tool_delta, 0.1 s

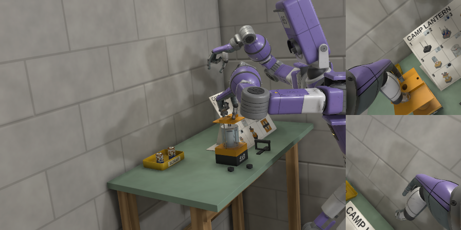R 181 262 1987, -32 94 12, -88 -34 33, 28, tips 16 17 124, 15 77 126, 6 44 74, -10 40 66. L 195 437 1706, 1 100 0, 79 -1 -61, 18, tips 15 -23 124, 15 -68 125, 7 -45 63, -10 -43 56. Base. Camera 643, -2 23 97, 99 11 0

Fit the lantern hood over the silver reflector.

R500500500500500500499t500500500i500500500m500500500r500500500 L500500502500500500485t501480495i503519494m500500500r500500501 B500500500
